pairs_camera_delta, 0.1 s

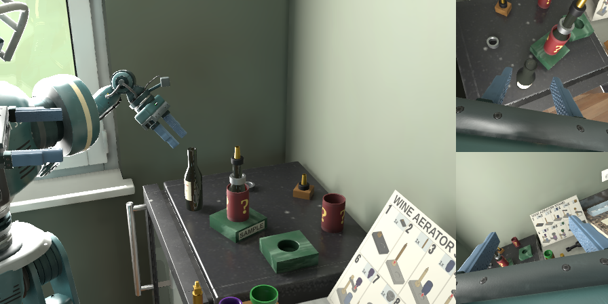R -277 -29 971, 97 -5 24, 23 57 -79, 110. L -138 -39 1649, 68 72 15, -23 41 -88, 61. Base. Camera 877, -2 -91 -42

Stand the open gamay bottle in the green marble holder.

R: position x=+0 y=+0 z=+0 | L: position x=+5 y=+6 z=+3 rotation rx=-0.1 ry=+0.1 rz=+0.0 grip=-10 | base forward=+0 left=+0 turn_left=+0.0
